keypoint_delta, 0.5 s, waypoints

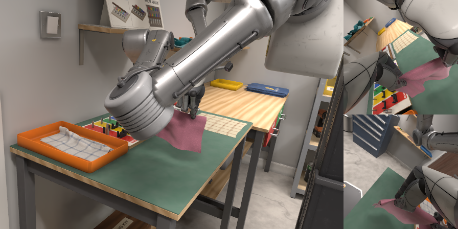R 87 266 854, 1 100 0, -45 1 -89, 0, tips 15 26 133, 21 37 128, 7 48 67, -11 47 60. L -30 264 941, 0 100 0, -45 0 -89, 0, tips 16 -38 135, 18 -54 135, 7 -48 68, -11 -47 60. Base. Camera 434, 3 29 96, 99 -11 0

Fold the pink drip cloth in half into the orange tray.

R442493425491500492495499500t502523493i502490494m500500500r500500500 L442494421493500503493500503t504469487i506530484m500500500r500500500 B500500500
